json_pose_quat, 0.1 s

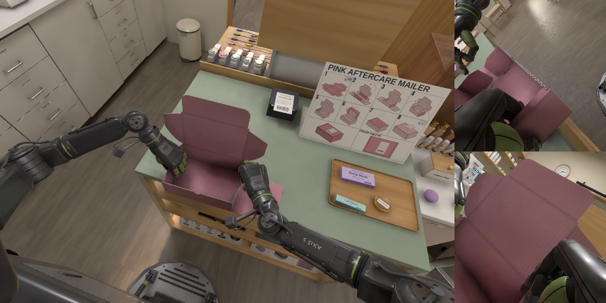R 496 -135 942, 52 34 -78, 66 43 62, 0, tips 21 44 80, 17 47 124, 6 43 75, -10 40 66, -22 39 60. L 445 97 884, 0 -1 -100, 20 98 -1, 4, tips 15 -40 124, 21 -61 125, 4 -58 124, -12 -54 121, -27 -58 109. Base. Camera 146 -167 1580, 54 13 -83, 32 -95 5
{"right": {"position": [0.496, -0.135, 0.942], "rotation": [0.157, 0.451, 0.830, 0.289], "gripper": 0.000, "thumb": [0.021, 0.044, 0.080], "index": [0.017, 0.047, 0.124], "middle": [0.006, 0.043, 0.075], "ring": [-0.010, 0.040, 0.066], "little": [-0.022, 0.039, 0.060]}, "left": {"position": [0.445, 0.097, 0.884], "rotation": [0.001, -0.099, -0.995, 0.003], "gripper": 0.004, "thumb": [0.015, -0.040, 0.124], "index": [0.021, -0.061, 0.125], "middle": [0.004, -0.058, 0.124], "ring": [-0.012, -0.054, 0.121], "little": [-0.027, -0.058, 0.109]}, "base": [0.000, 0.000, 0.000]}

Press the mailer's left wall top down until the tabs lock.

{"right": {"position": [0.505, -0.139, 0.952], "rotation": [0.158, 0.454, 0.828, 0.288], "thumb": [0.021, 0.044, 0.081], "index": [0.017, 0.048, 0.125], "middle": [0.006, 0.044, 0.075], "little": [-0.022, 0.039, 0.059]}, "left": {"position": [0.445, 0.097, 0.882], "rotation": [0.001, -0.099, -0.995, 0.002], "gripper": 0.000, "thumb": [0.013, -0.052, 0.119], "index": [0.020, -0.053, 0.122], "middle": [0.004, -0.054, 0.123]}}
